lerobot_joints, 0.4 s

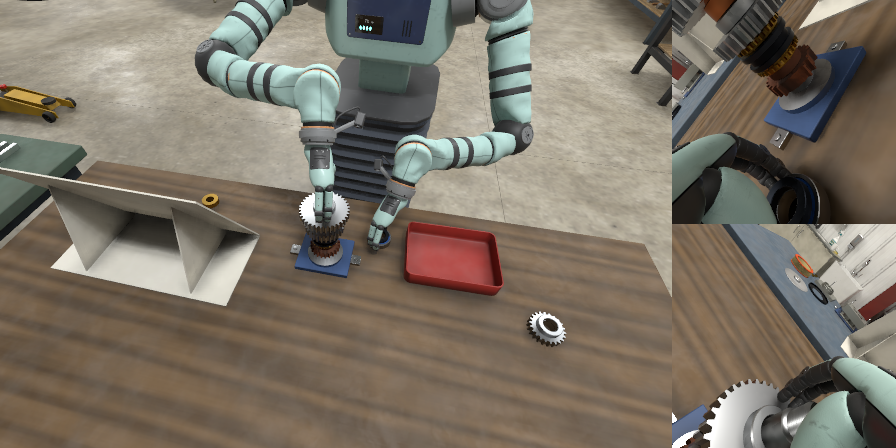R joints 66 32 -58 97 66 -93 86, 528 -19 173, 0 0 -100, 97 26 0, 58, tips 12 4 105, 18 74 105, 3 74 105. L joints 26 27 -44 105 35 -84 66, 447 89 14, 0 0 -100, -97 26 0, 46, tips 12 -10 104, 18 -68 105, 3 -69 105. Torso joints 298. Base. Camera 950 115 625, -63 -17 -76, -27 96 1
{"right_j1.pos": 65.7, "right_j2.pos": 31.7, "right_j3.pos": -58.0, "right_j4.pos": 97.2, "right_j5.pos": 66.0, "right_j6.pos": -93.3, "right_j7.pos": 85.6, "right_grip.pos": 72, "right_thumb_x.pos": 12.5, "right_thumb_y.pos": 3.8, "right_thumb_z.pos": 104.5, "right_index_x.pos": 18.1, "right_index_y.pos": 74.5, "right_index_z.pos": 105.2, "right_middle_x.pos": 3.0, "right_middle_y.pos": 74.1, "right_middle_z.pos": 105.2, "left_j1.pos": 26.0, "left_j2.pos": 27.2, "left_j3.pos": -43.8, "left_j4.pos": 105.2, "left_j5.pos": 35.3, "left_j6.pos": -84.0, "left_j7.pos": 65.7, "left_grip.pos": 57, "left_thumb_x.pos": 12.4, "left_thumb_y.pos": -10.0, "left_thumb_z.pos": 104.5, "left_index_x.pos": 17.6, "left_index_y.pos": -68.4, "left_index_z.pos": 105.2, "left_middle_x.pos": 3.1, "left_middle_y.pos": -68.6, "left_middle_z.pos": 105.1, "t1.pos": 298.3, "forward.pos": 0.0, "left.pos": 0.0, "turn_left.pos": 0.0}

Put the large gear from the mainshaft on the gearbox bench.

{"right_j1.pos": 65.6, "right_j2.pos": 31.8, "right_j3.pos": -58.0, "right_j4.pos": 97.4, "right_j5.pos": 66.0, "right_j6.pos": -93.3, "right_j7.pos": 85.6, "right_grip.pos": 47, "right_thumb_x.pos": 12.5, "right_thumb_y.pos": 15.9, "right_thumb_z.pos": 104.5, "right_index_x.pos": 18.1, "right_index_y.pos": 62.4, "right_index_z.pos": 105.2, "right_middle_x.pos": 3.0, "right_middle_y.pos": 62.0, "right_middle_z.pos": 105.3, "left_j1.pos": 26.1, "left_j2.pos": 27.0, "left_j3.pos": -43.9, "left_j4.pos": 105.0, "left_j5.pos": 35.1, "left_j6.pos": -83.9, "left_j7.pos": 65.8, "left_grip.pos": 41, "left_thumb_x.pos": 12.2, "left_thumb_y.pos": -8.9, "left_thumb_z.pos": 104.4, "left_index_x.pos": 17.6, "left_index_y.pos": -69.4, "left_index_z.pos": 105.2, "left_middle_x.pos": 3.1, "left_middle_y.pos": -68.6, "left_middle_z.pos": 106.0, "t1.pos": 298.3, "forward.pos": -0.1, "left.pos": 0.1, "turn_left.pos": 0.0}
